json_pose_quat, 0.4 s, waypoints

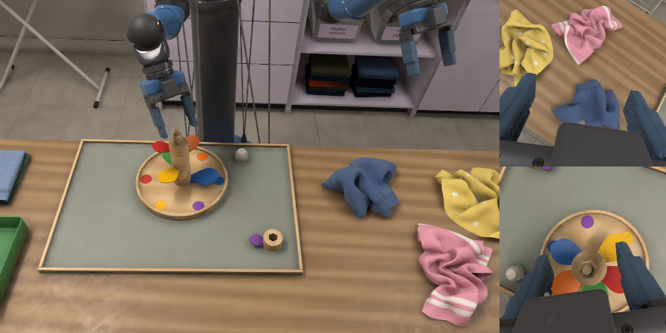R 425 -317 231, 54 8 -84, 14 -99 0, 67. L 613 220 395, 68 0 -73, 0 -100 0, 94. Base. Camera 1118 -499 927, -56 31 -76, 43 90 6
{"right": {"position": [0.425, -0.317, 0.231], "rotation": [0.022, -0.957, -0.068, -0.282], "gripper": 0.067}, "left": {"position": [0.613, 0.220, 0.395], "rotation": [0.000, 0.931, 0.000, 0.364], "gripper": 0.094}, "base": [0.000, 0.000, 0.000]}

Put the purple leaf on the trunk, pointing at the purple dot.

{"right": {"position": [0.486, -0.275, 0.256], "rotation": [-0.043, -0.939, 0.135, -0.312]}}
